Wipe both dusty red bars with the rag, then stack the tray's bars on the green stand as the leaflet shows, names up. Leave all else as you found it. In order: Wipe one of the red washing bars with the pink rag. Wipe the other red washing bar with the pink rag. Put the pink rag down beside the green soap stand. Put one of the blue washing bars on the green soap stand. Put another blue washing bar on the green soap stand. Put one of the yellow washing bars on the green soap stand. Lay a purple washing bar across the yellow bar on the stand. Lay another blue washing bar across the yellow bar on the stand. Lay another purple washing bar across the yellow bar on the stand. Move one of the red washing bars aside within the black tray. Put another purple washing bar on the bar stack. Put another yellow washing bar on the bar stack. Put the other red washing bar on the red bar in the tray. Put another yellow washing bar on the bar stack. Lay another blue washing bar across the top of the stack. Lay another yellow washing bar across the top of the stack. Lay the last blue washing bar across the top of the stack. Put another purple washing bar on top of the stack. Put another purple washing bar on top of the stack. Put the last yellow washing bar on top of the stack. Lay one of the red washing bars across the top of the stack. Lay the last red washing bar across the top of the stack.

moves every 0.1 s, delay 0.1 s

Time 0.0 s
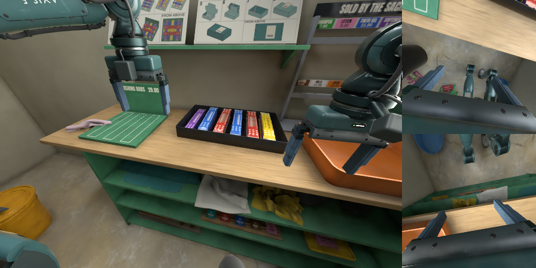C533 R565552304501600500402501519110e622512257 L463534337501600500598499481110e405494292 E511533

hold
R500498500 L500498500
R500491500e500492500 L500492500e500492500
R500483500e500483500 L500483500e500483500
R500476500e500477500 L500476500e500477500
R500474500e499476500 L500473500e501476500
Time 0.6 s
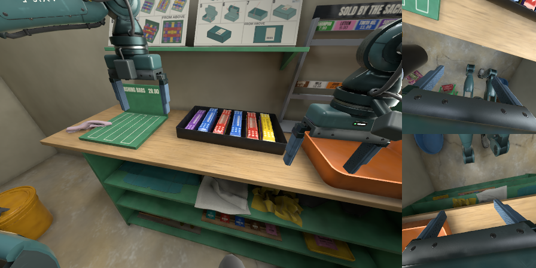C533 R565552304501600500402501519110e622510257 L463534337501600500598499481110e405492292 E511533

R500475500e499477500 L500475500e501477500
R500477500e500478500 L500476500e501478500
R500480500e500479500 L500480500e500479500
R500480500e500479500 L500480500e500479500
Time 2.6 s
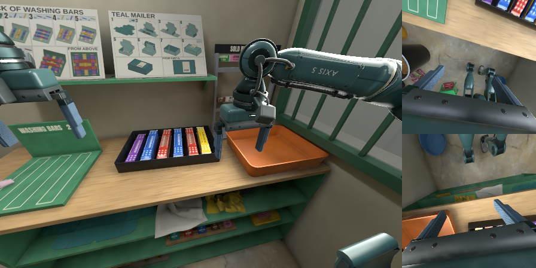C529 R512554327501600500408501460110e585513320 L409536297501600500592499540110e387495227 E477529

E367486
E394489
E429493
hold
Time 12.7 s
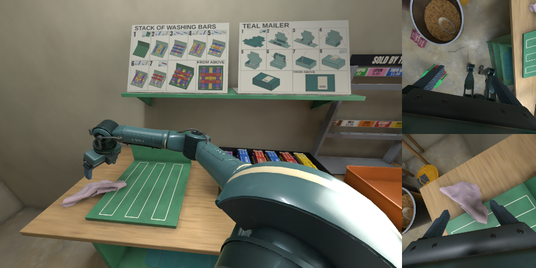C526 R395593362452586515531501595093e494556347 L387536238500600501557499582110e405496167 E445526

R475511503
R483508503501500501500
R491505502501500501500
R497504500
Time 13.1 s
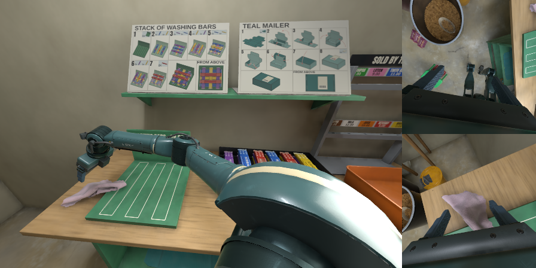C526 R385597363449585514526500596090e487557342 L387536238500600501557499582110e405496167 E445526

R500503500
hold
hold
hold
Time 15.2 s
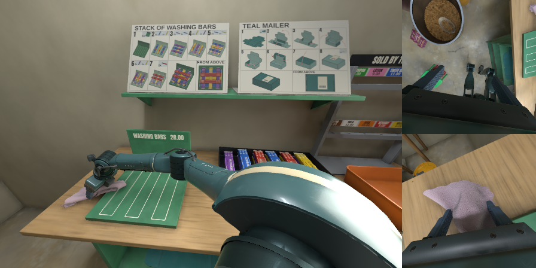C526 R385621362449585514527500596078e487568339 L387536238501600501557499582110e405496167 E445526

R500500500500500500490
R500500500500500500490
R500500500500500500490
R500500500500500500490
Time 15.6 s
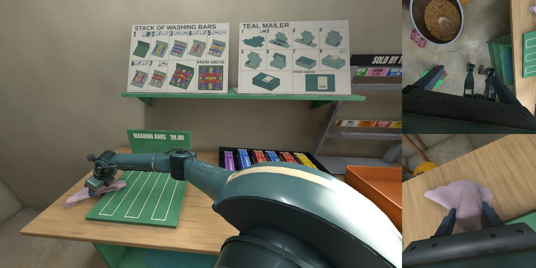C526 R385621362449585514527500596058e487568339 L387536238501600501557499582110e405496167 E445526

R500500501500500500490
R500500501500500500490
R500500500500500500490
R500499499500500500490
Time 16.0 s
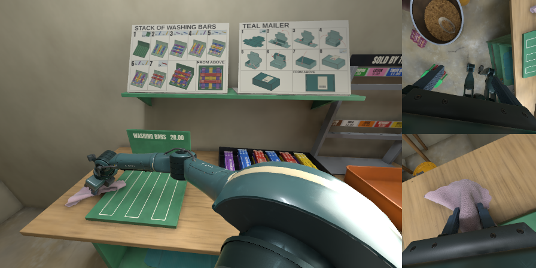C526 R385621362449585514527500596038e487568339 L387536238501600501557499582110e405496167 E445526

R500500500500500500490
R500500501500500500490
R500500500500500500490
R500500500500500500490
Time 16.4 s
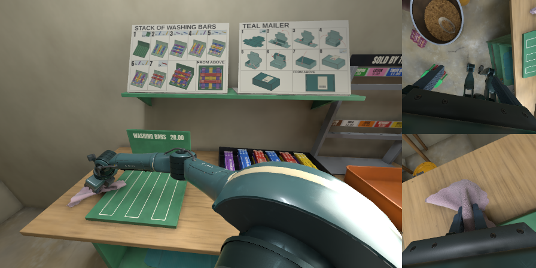C526 R385621362449585514527500596018e487568339 L387536238501600501557499582110e405496167 E445526

R500500500500500500491
R500500500500500500495
hold
hold
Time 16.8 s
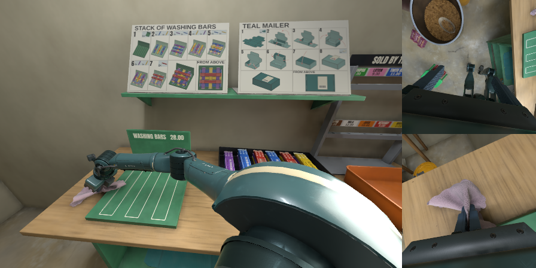C526 R385621362449585514527500596005e487568339 L387536238501600501557499582110e405496167 E445526

hold
hold
R500501500500500500490
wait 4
R500494500
R500485500
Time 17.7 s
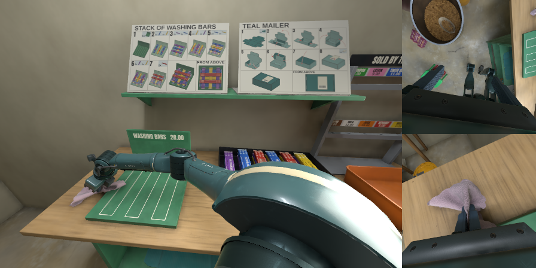C526 R385621362449585514527500596004e487567339 L387536238501600501557499582110e405496167 E445526

R500471501
R500459500
R502448500
R506444501
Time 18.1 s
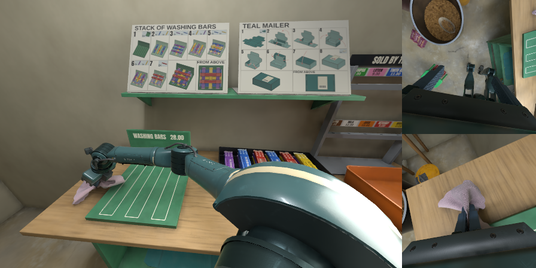C526 R385607362449585515527500596004e488561342 L387536238501600501557499582110e405496167 E445526

R516446503499502499500
R526452504499504499500
R539462506499506500500
R548472507499508500500
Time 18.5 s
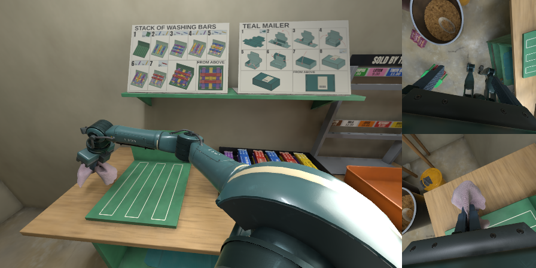C526 R393586363450585516531500595004e497553349 L387536238501600501557499582110e405496167 E445526

R555484508499510500500
R557491508499511499500
R559498509499512499500
R559500509499512499500
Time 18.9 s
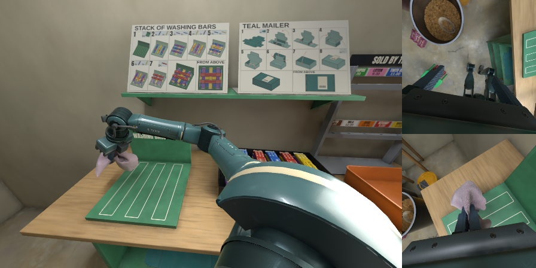C526 R416579366452585523544500590004e518552355 L387536238501600501557499582110e405496167 E445526

R559502509499511499500
R559501509499511499500
R560502509499512499500
R559502509499512499500
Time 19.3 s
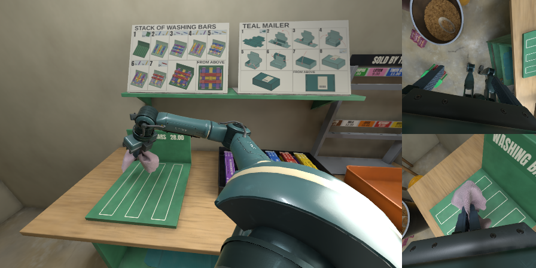C526 R440579370457585530558501582004e540551355 L387536238501600501557499582110e405496167 E445526

R559501509499512500500
R559501509500512500500
R559501509500512499500
R558500509499511499500
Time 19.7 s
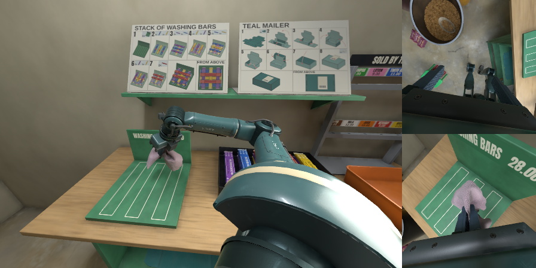C526 R465579374463585537571501570004e562546349 L387536238501600501557499582110e405496167 E445526

R559500509499511499500
R559500508499512500500
R559500508500512500500
R559500509500512499500
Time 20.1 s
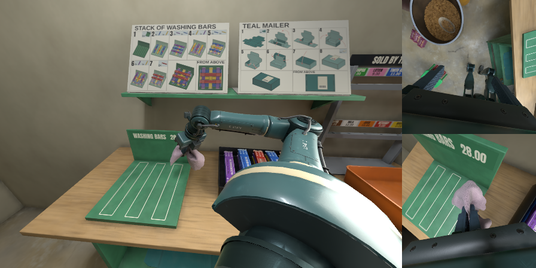C526 R489579377469586541582501558004e582537336 L387536238501600501557499582110e405496167 E445526

R558500509500511499500e535485461
R559500509499511499500
R559500509499512500500
R559501509500512500500
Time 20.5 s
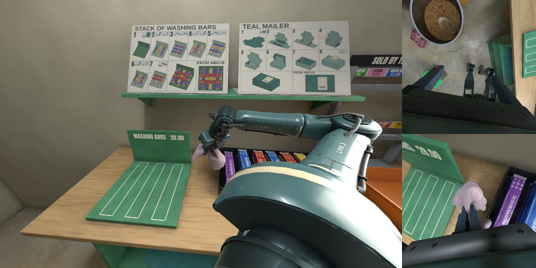C526 R514580381477586545590501544004e595532319 L387537238501600501557499582110e405496167 E445526

R558500509500512499500
R559500508500512499500e516496464
R559501509500512499500e513500468
R559502509500511500500
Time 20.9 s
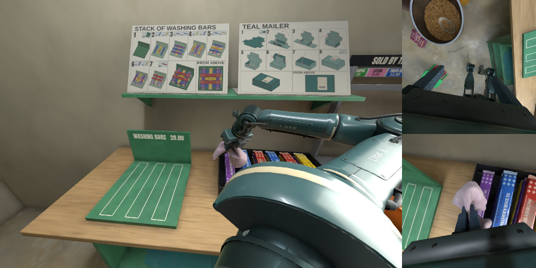C526 R538580384485586549596501529004e602530304 L387537238501600501557499582110e405496167 E445526

R560502509500512499500
R560502508500512499500
R560503508500512499500
R560503509500512500500e504503484
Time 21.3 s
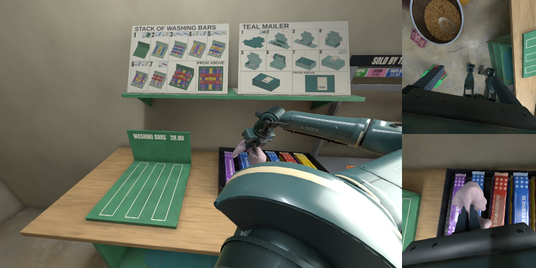C526 R563581387494586550599500513004e604529294 L387537238501600501557499582110e405496167 E445526

R559503508500512500500e503505488
R559504508499511499500e502505493
R559504508500510499500
R559504508500509499500
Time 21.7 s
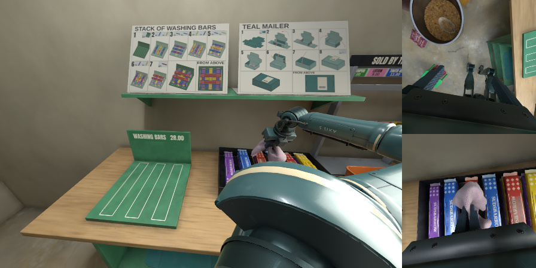C526 R588583391501587550600500497004e605531290 L387537238501600501557499582110e405496167 E445526

R558503507500507499500
R555503507500505499500
R548503507e500510506
R539503506e500511506
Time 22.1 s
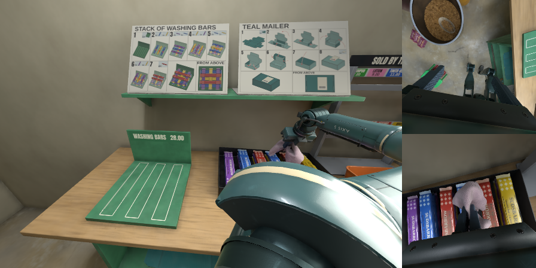C526 R611584394506587549599500488004e606534291 L387537238501600501557499582110e405496167 E445526

R528504504500501499500e500509506
R518504502
R508503501
hold
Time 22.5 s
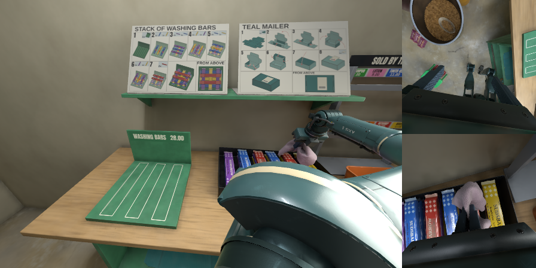C526 R621586395506587549599500488004e605537293 L387537238500600501557499582110e405496167 E445526

R500500500
hold
hold
hold
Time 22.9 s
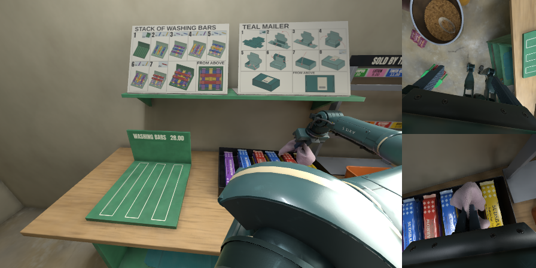C526 R621586395506587549599500488004e605537293 L387537238501600501557499582110e405496167 E445526

R500502500
R500503500
R500503500
hold
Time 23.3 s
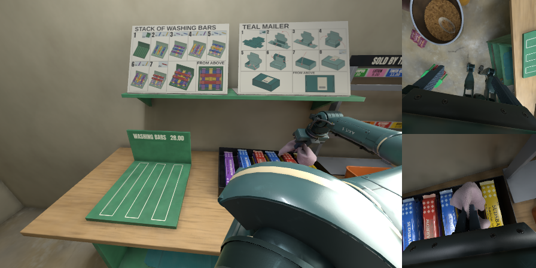C526 R621587395507587549599500488004e605537293 L387537238501600501557499582110e405496167 E445526

hold
hold
hold
hold
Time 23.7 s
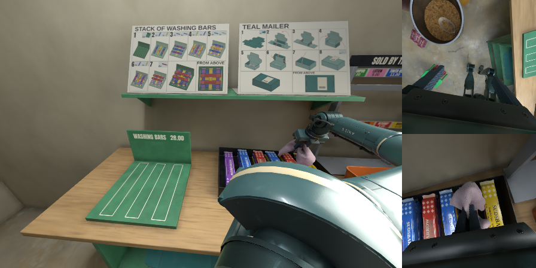C526 R621587395506587549599500488004e606537293 L387537238501600501557499582110e405496167 E445526

hold
hold
hold
hold
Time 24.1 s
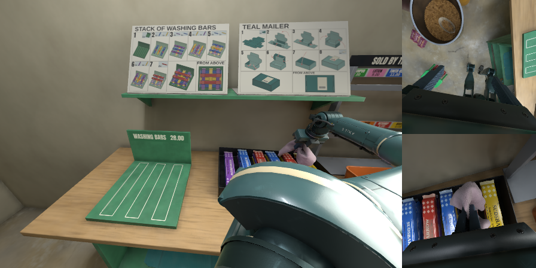C526 R621587395506587549599500488004e606537293 L387537238501600501557499582110e405496167 E445526

hold
hold
hold
hold
hold
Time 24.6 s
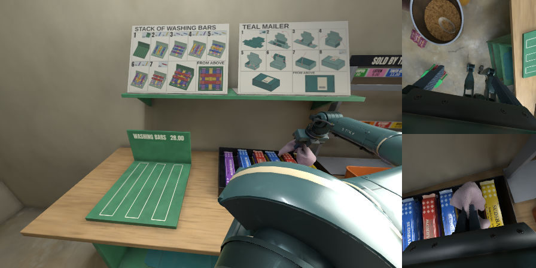C526 R621587395506587549599500488004e606537293 L387537238501600501557499582110e405496167 E445526

hold
hold
hold
hold
R499505503497501501500
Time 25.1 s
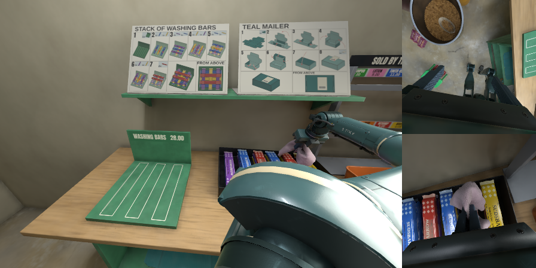C526 R621587395506587549599500488004e606537293 L387537238501600501557499582110e405496167 E445526

R498511505493501501500
R497519507488501501500
R497523507484501502500
R496526506483501502500
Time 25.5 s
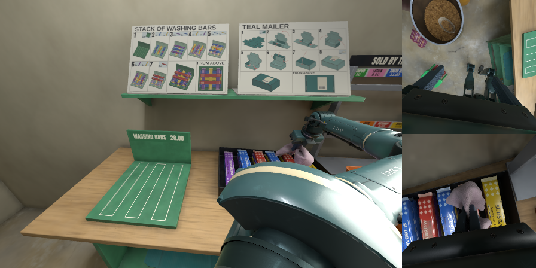C526 R620594397504593535599500487004e603537304 L387537238501600501557499582110e405496167 E445526

R497526505485501502500
R498523503491500501500
R499518502
R500512500
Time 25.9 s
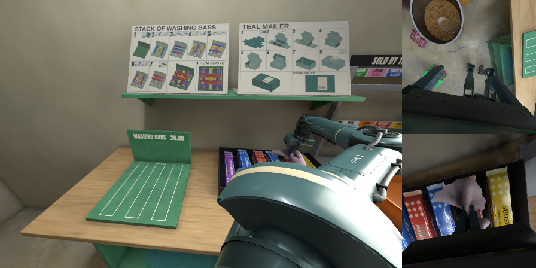C526 R619603399502598522599500487004e598540315 L387537238501600501557499582110e405496167 E445526

R500507500500501500500
hold
R500503501
hold
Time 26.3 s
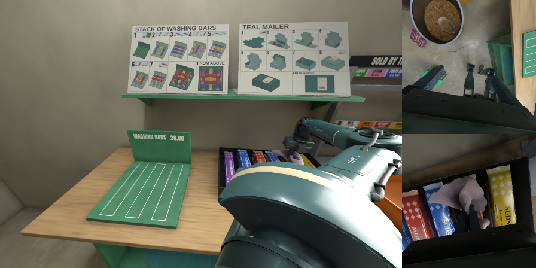C526 R619605399503598522599500486004e598540315 L387537238501600501557499582110e405496167 E445526

hold
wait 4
R498502488499500500500
R497502474497500500500e511496475
R496502458496500501500e515493463
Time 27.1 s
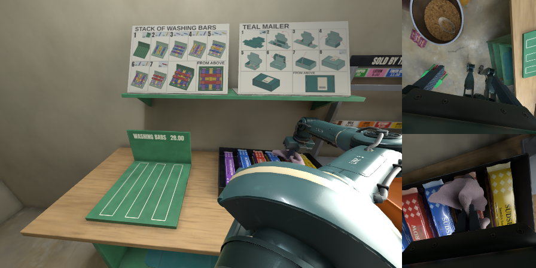C526 R618605394503598520599500486004e600539310 L387537238501600501557499582110e405496167 E445526

R494502449495500502500e515491457
R493502444494500501500e513489455
R493503445493500501500e509490457
R496502452494500501500
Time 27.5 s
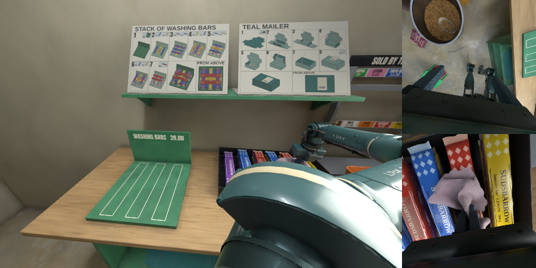C526 R616605374502599514599500487004e606535293 L387537238500600501557499582110e405496167 E445526

R501502464495500501500
R505503490498500501500
R508502516501500500500
R509502539503500499500
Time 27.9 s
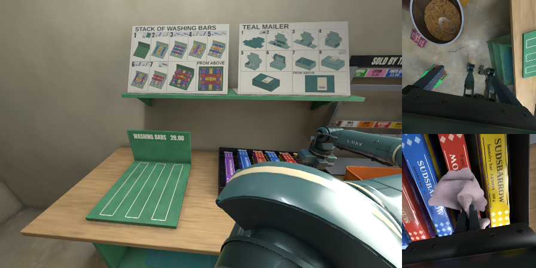C526 R618605368501599511599501487004e606534289 L387537238501600501557499582110e405496167 E445526

R508502551505501499500
R507502557506500499500e489514545
R507501556506500499500e486516546
R505501548505500499500
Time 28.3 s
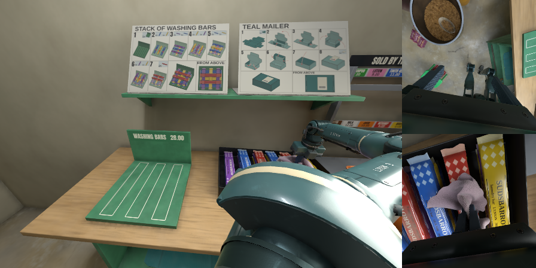C526 R620604389501598518599501487004e602539307 L387536238501600501557499582110e405496167 E445526

R502501534504501498500
R498501508501500499500
R495502484499500500500
R494502462497500501500
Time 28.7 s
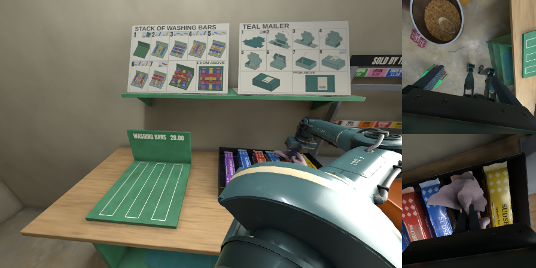C526 R620605394502598520599500487004e600539311 L387537238501600501557499582110e405496167 E445526

R493502449495500501500e516491457
R493502443494500501500
R493502444494500501500
R494502452494501501500
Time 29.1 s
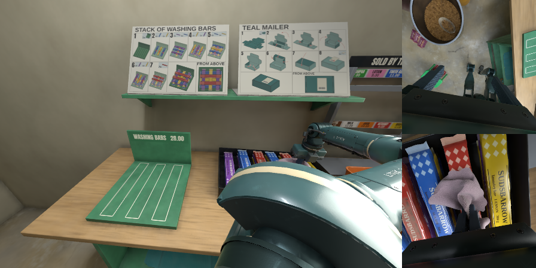C526 R617605373502599514599500487004e606535292 L387537238501600501557499582110e405496167 E445526

R495500463495501501500
R497490479497500501500
R497477492e499491489
R489464503503500500500e498488492
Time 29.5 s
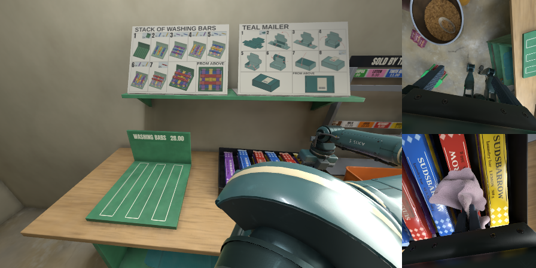C526 R616601363501599510599500487004e606531284 L387537238500600501557499582110e405496167 E445526

R481459508506500499500e499493491
R478467509506500499500e504523491
R481479508506500500500e505536494
R483487508506501500500e503528497
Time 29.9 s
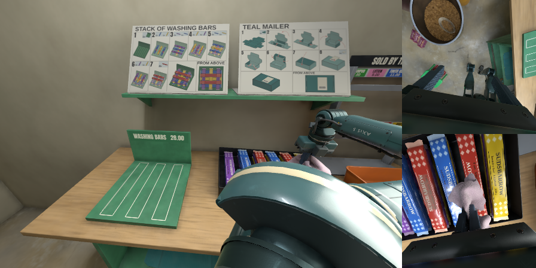C526 R608587367502598518599500487004e607536281 L387536238501600501557499582110e405496167 E445526

R483487507506500499500e501516500
R479485509507500499500e501513500
R476486510508500499500
R476487510506500500500
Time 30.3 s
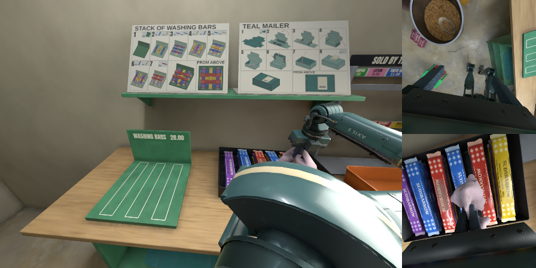C526 R600582370504596528599500486004e607542281 L387537238500600501557499582110e405496167 E445526

R481493507503500500500
R488498504
R496502502
hold
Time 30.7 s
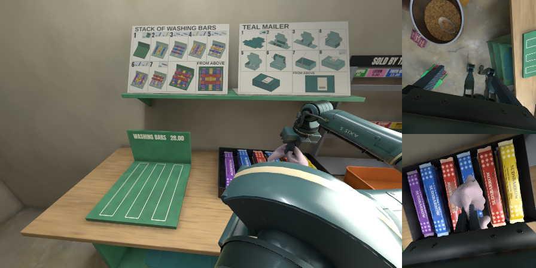C526 R594580372504595530599500486004e607541283 L387537238501600501557499582110e405496167 E445526

R500501500
hold
hold
hold
